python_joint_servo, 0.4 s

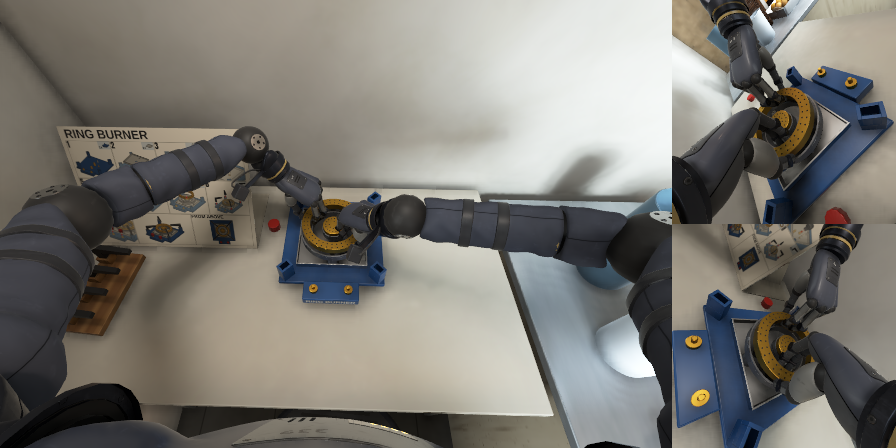R joints 68 29 -98 103 39 -47 42, 497 6 87, 6 -2 -100, 66 75 2, 14, tips 14 33 124, 23 61 125, 6 61 126, -10 43 56, -22 41 51. L joints 63 34 -79 72 107 -63 -77, 553 122 87, 5 -3 -100, 19 98 -2, 14, tips 16 -33 124, 24 -63 126, 7 -63 126, -10 -43 56, -22 -41 51. Torso joints 791. Base. Head 6 54. Camera 123 7 672, 58 6 -81, 10 -100 0
right.servo_j([1.191, 0.509, -1.707, 1.796, 0.681, -0.817, 0.725])
right.gripper.move(0.014)
right.move_thumb(0.014, 0.033, 0.124)
right.move_index(0.023, 0.061, 0.125)
right.move_middle(0.006, 0.061, 0.126)
right.move_ring(-0.010, 0.043, 0.056)
right.move_little(-0.022, 0.041, 0.051)
left.servo_j([1.104, 0.597, -1.377, 1.250, 1.872, -1.102, -1.349])
left.gripper.move(0.014)
left.move_thumb(0.016, -0.033, 0.124)
left.move_index(0.024, -0.063, 0.126)
left.move_middle(0.007, -0.063, 0.126)
left.move_ring(-0.010, -0.043, 0.056)
left.move_little(-0.022, -0.041, 0.051)
torso.move(0.791)
base.move(0.000, 0.000, 0.000)
head.move(0.099, 0.950)

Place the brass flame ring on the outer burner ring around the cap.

right.servo_j([1.187, 0.501, -1.732, 1.777, 0.656, -0.800, 0.746])
right.gripper.move(0.000)
right.move_thumb(0.017, 0.057, 0.114)
right.move_index(0.021, 0.049, 0.120)
right.move_middle(0.005, 0.046, 0.118)
right.move_ring(-0.010, 0.042, 0.056)
right.move_little(-0.021, 0.041, 0.051)
left.servo_j([1.088, 0.586, -1.377, 1.227, 1.864, -1.092, -1.368])
left.gripper.move(0.000)
left.move_thumb(0.016, -0.059, 0.113)
left.move_index(0.022, -0.048, 0.120)
left.move_middle(0.005, -0.048, 0.119)
left.move_ring(-0.011, -0.043, 0.055)
left.move_little(-0.021, -0.041, 0.051)
head.move(0.098, 0.950)
